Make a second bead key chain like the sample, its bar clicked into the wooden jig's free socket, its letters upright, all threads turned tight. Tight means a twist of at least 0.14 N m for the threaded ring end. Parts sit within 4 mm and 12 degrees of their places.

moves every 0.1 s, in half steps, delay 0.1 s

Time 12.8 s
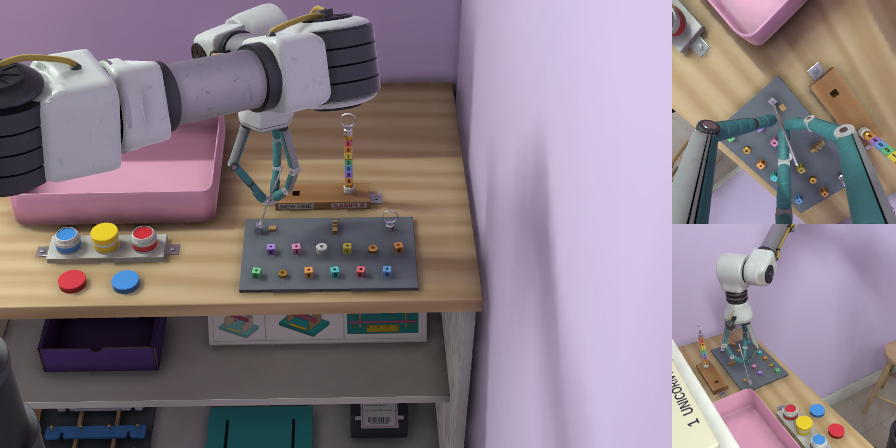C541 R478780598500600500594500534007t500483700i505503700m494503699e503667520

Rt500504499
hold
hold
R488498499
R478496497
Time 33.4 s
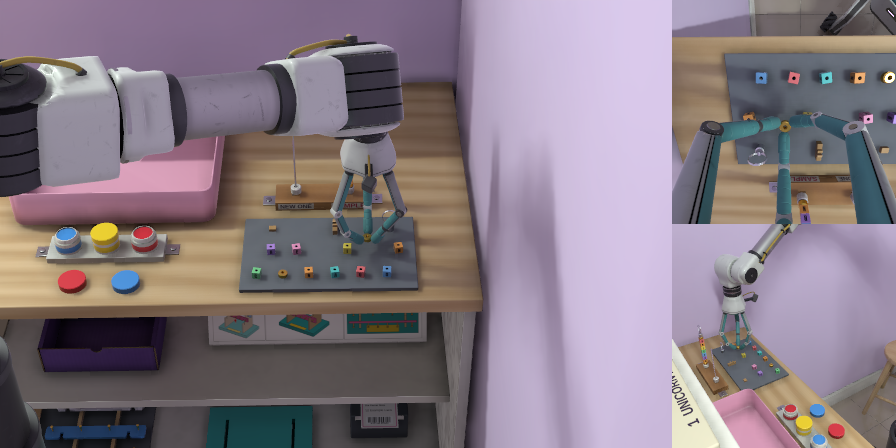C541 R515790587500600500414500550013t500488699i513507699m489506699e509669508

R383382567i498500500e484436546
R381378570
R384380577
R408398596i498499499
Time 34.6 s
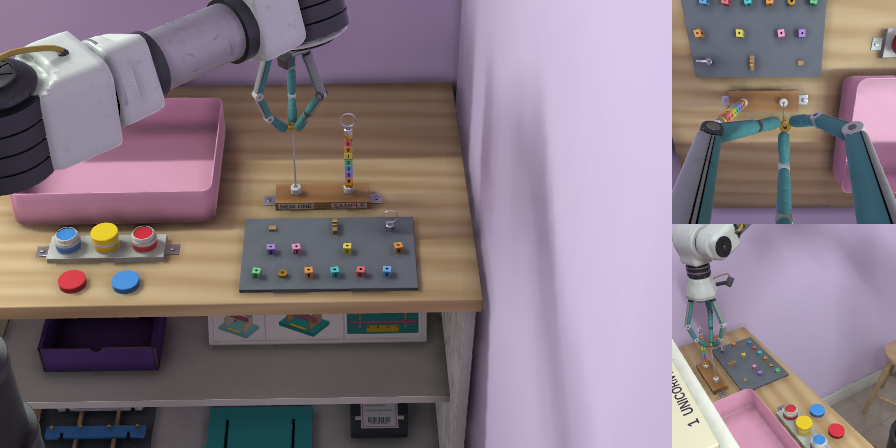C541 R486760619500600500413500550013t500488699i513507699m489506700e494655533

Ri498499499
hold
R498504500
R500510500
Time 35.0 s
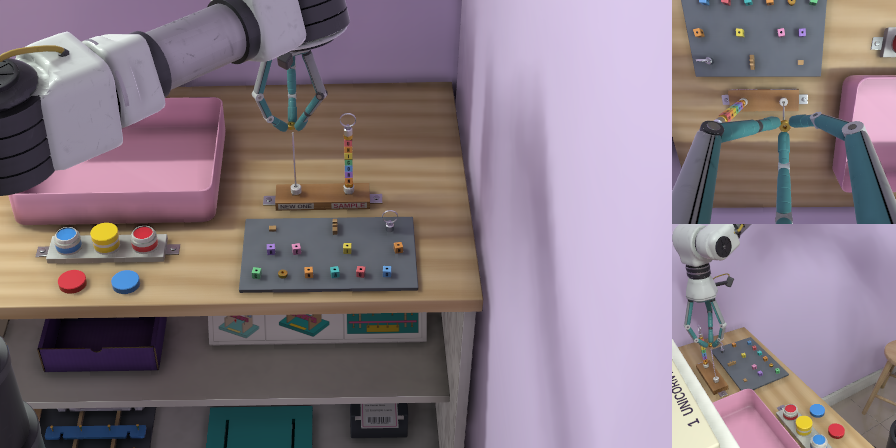C541 R486760619500600500413500550013t500488699i512507699m489506700e494655533

R500516500
R500520500i499499500
R498532500
R498546500
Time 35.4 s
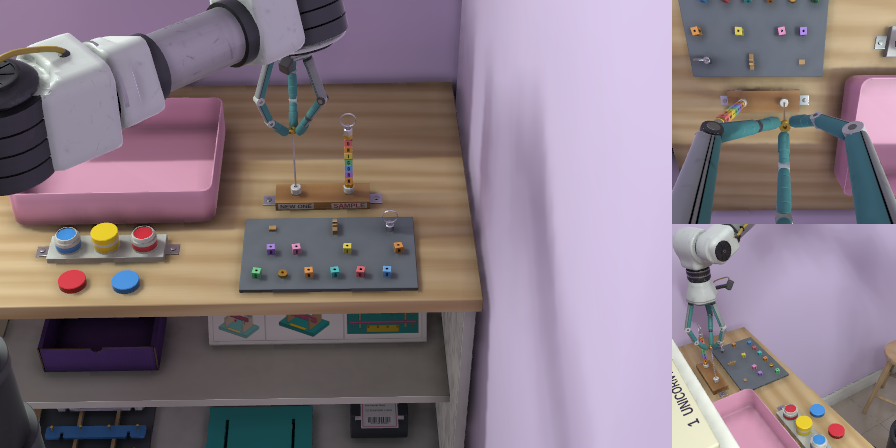C541 R486763620500600500413500550013t500488699i513507699m489506700e494657533

R498574500
R496598498e472562517
R496612500
R496612500
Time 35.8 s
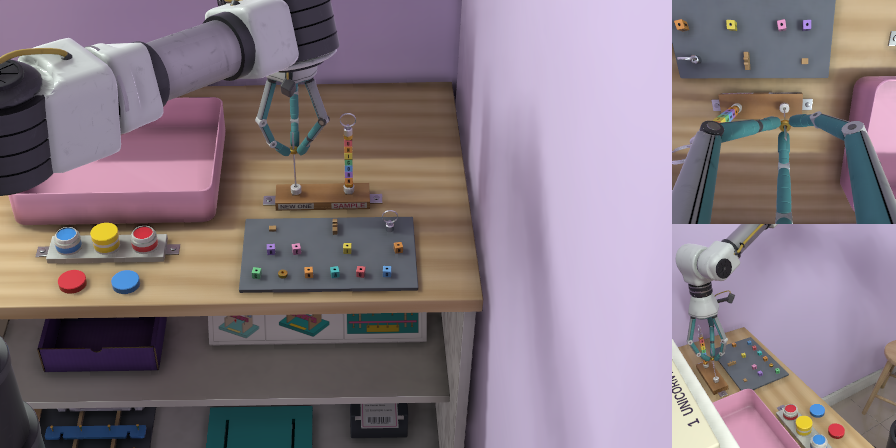C541 R486775620500600500413500550013t500488699i513507699m489506700e491664535

R498594500
R498570498
R498540498
hold
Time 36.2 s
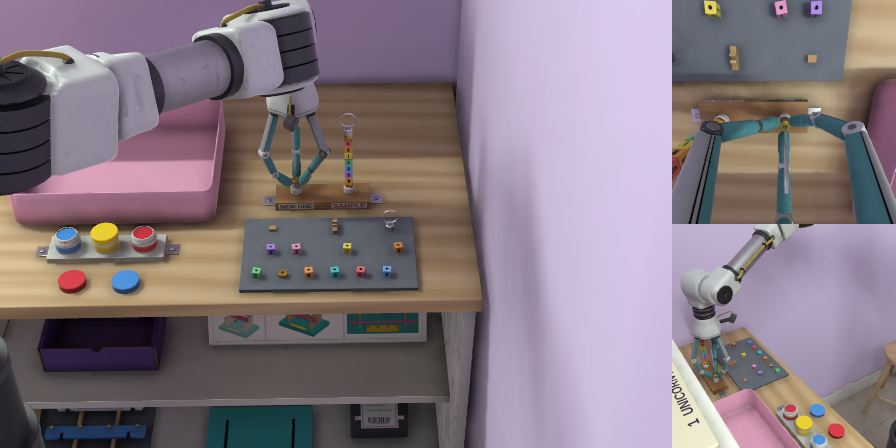C541 R486790620499600500413500550013t500488699i513507699m489506700e486674537

hold
hold
Ri498500499
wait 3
R496500500i499499500m501500500
R498498500t500499500i500500501m501500500
R498484498i501501500m499500500
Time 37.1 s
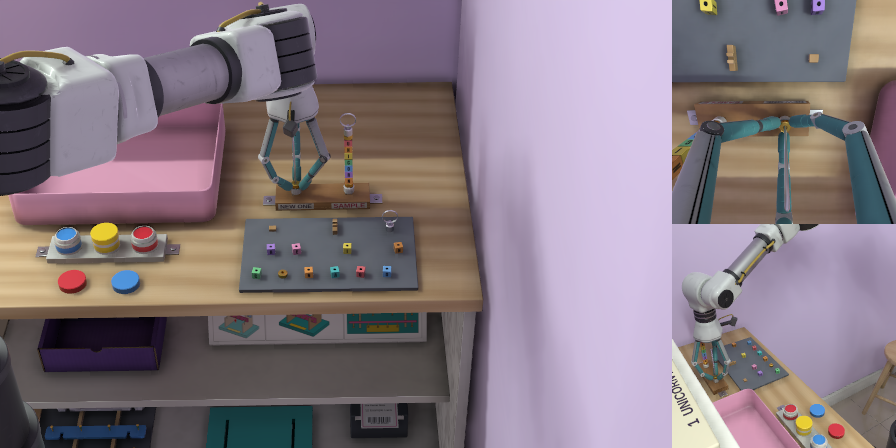C541 R486791620500600500413500550013t500488699i512507699m489506700e485676537

R503468492t500498500i502501500m498501500
R518462468t500497500i502501499m497501500e544464473
R532466437500498500500t500495500i504502500m495503500
R530484397500496500500t500490500i509505500m491505500
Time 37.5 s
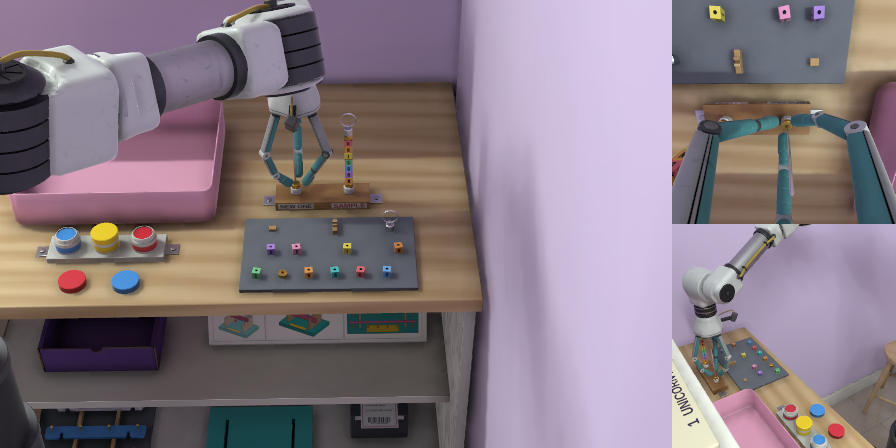C541 R488788618500600500413500550018t500485699i515508699m487507700e488673536

R520496369500494500500t500487500i511507501m489507500
R508508348500494500500i508505500e592470388
R500510345500494500500i503502500e580472391
R498512349498494502500
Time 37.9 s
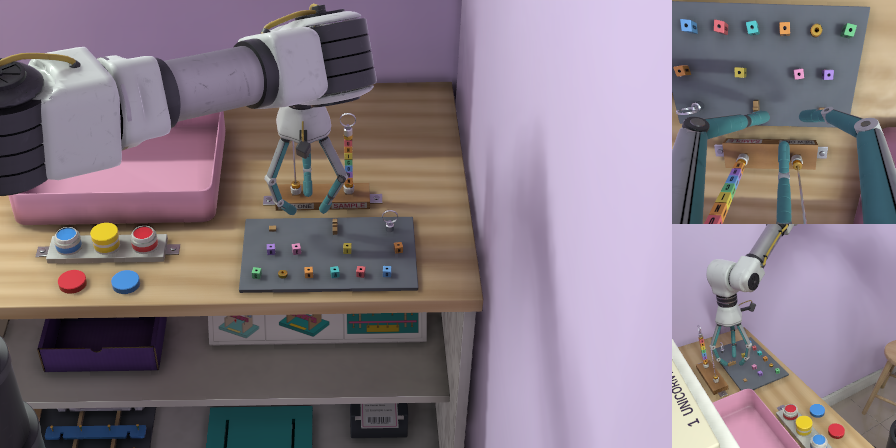C541 R492787598501600501412500548044t500472699i525515699m476514700e502667521

R497514361
R497518389498496502500
R499518421
R499514456
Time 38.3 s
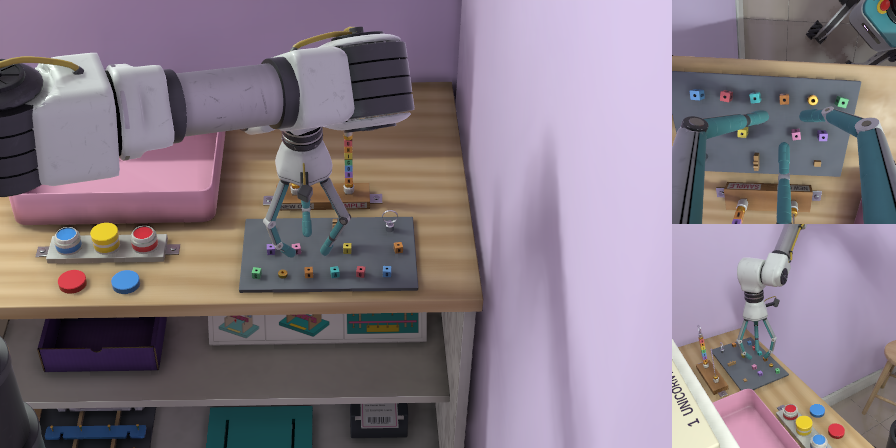C541 R492790577500600500411500545045t500471699i525515699m475514700e512664505

hold
hold
hold
hold
R496508500t500505500i496497500m505497500
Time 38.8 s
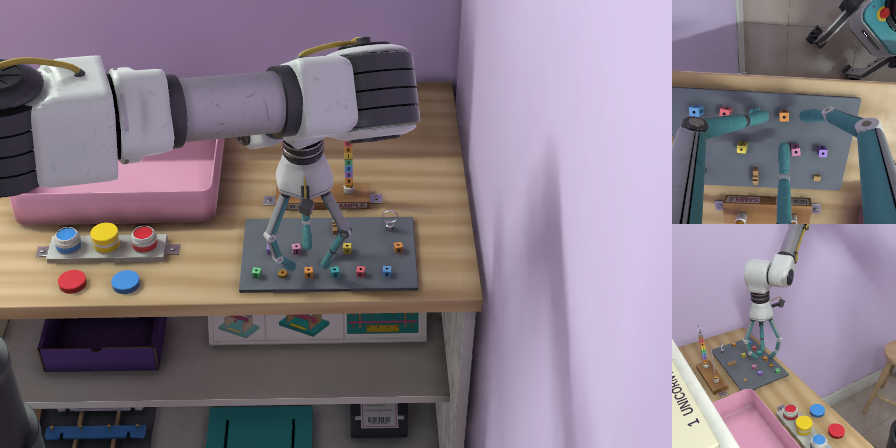C541 R492791573500600500411500545045t500471699i525515699m475514700e513665501

R496516500t500511500i491495500m510494500
R496524500500498500500t500512500i490494500m511494500
R498524500t500510500i490495500m505497500
R498520500t500505500i496498500m505497500
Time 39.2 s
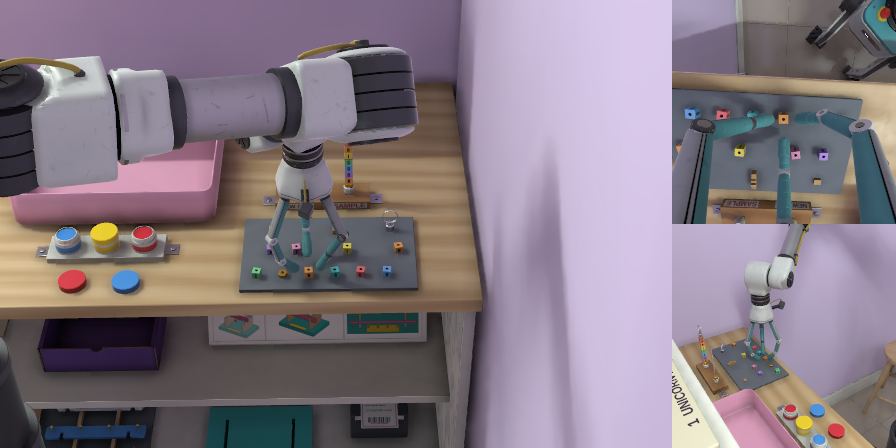C541 R492794573500600500411500545026t500481699i518510699m484509700e513666502

R498514500t500500501i499500500m501499500
Rt500502500i498499500m504497499
Rt500501500i498499500m501499500
Rt500503499i498498499m503498499
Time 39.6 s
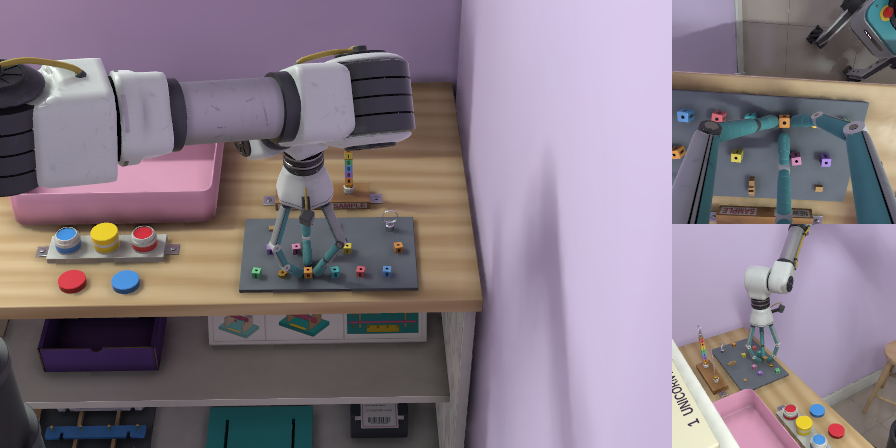C541 R492797573500600500410500544017t500485700i513508699m487507700e512668503

Rt500503499i498498499m503499499
hold
hold
R495478505
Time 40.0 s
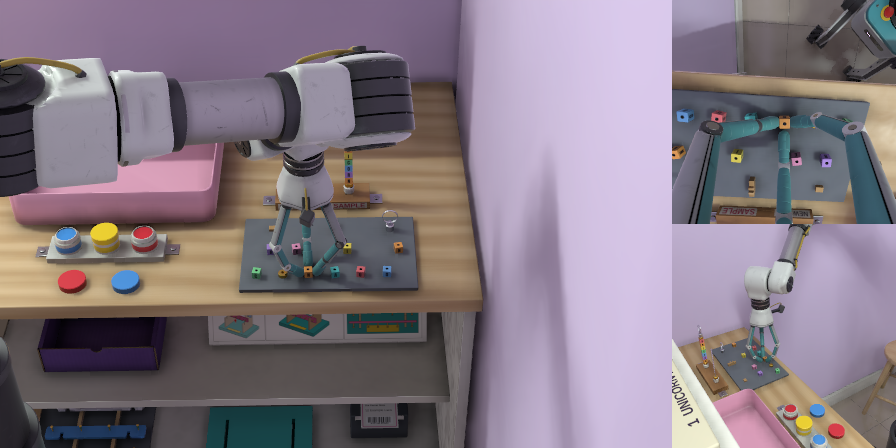C541 R492797573500600500410500544012t500487699i512507699m491505699e512668503

R494456515
R492428547500502500500e497460524
R487410579500504500500e486454549
R483394611500506500500e473450571
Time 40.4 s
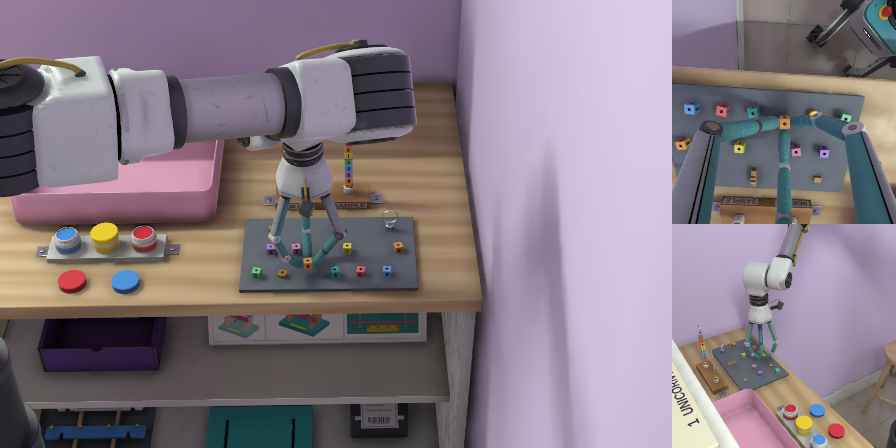C541 R492792575500600500410500544012t500487699i512507699m491505698e512666503

R481386625500506500500
R478382632500506500500
R478382634500506500500
R478396634500506500500
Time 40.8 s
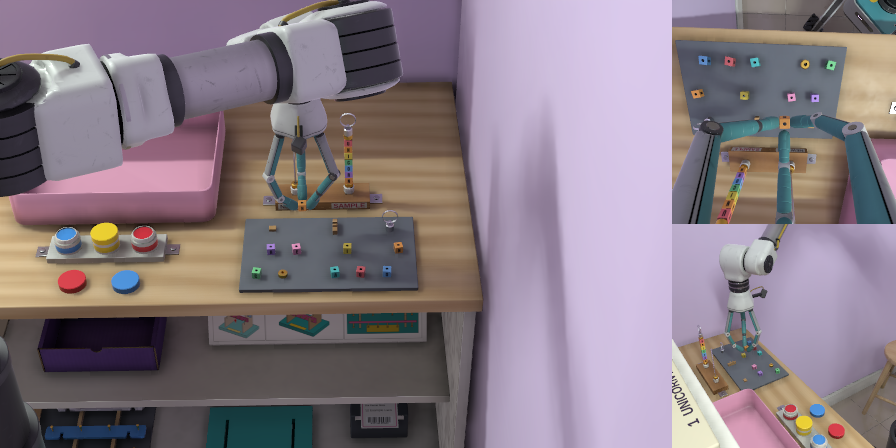C541 R490775594500600500412500547012t500487699i512507699m491505698e508658515

R478412634500506498500
R480444614e429494588
R483472589
R490490553
